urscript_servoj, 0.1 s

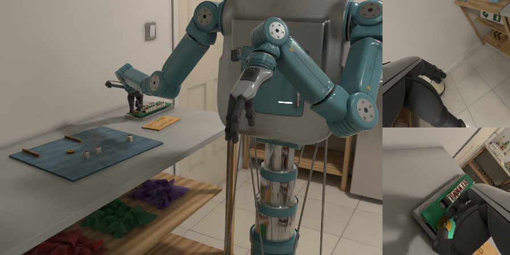R joints 8 32 117 68 -49 -75 58, -162 -711 876, 1 0 -100, -99 -16 -1, 9, tips 17 29 106, 18 64 108, 7 43 64. L joints 47 6 -41 113 10 -115 44, 470 56 1106, 0 0 -100, -100 0 0, 96, tips 15 12 123, 21 -106 124, 4 -106 125. Torso joints 415. Base. Camera 1332 414 1406, -83 -47 -31, -49 87 0
servoj([0.1415, 0.5617, 2.0350, 1.1890, -0.8558, -1.3051, 1.0194]) # right
rq_move(230) # right
set_thumb([0.017, 0.029, 0.106]) # right
set_index([0.018, 0.064, 0.108]) # right
set_middle([0.007, 0.043, 0.064]) # right
servoj([0.8236, 0.1024, -0.7111, 1.9805, 0.1722, -2.0016, 0.7758]) # left
rq_move(0) # left
set_thumb([0.015, 0.012, 0.123]) # left
set_index([0.021, -0.106, 0.124]) # left
set_middle([0.004, -0.106, 0.125]) # left
set_torso([0.415])
set_base([0.000, 0.000, 0.0000])

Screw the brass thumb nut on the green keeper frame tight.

servoj([0.1439, 0.5833, 2.0410, 1.1551, -0.8901, -1.3232, 1.0809]) # right
rq_move(227) # right
set_thumb([0.017, 0.028, 0.106]) # right
set_index([0.018, 0.066, 0.108]) # right
set_middle([0.007, 0.043, 0.066]) # right
servoj([0.8232, 0.1030, -0.7106, 1.9820, 0.1725, -2.0020, 0.7757]) # left
set_base([0.000, 0.000, -0.0002])
